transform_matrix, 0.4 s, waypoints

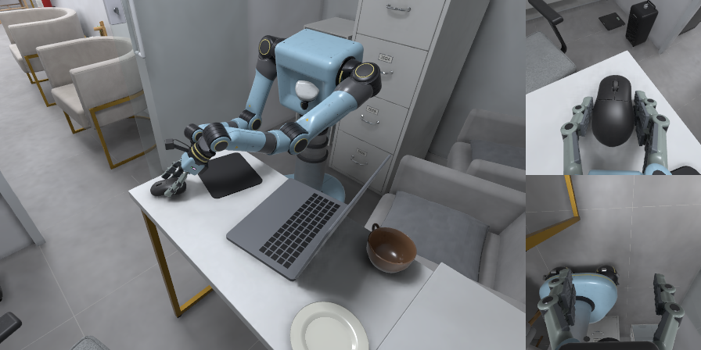R 486 -242 548, -15 0 -99, 0 -100 0, 104. L 801 43 829, 60 -38 -70, -52 -85 2, 60. Camera 1110 785 1484, -54 -56 -63, -73 69 1
right matrix: 0.988 -0.001 -0.152 0.486 -0.001 -1.000 0.000 -0.242 -0.152 0.000 -0.988 0.548; gripper: 0.104
left matrix: 0.606 -0.525 0.598 0.801 -0.358 -0.851 -0.384 0.043 0.710 0.019 -0.704 0.829; gripper: 0.060

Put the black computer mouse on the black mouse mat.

left matrix: 0.595 -0.539 0.596 0.796 -0.370 -0.842 -0.392 0.045 0.713 0.013 -0.701 0.855; gripper: 0.054
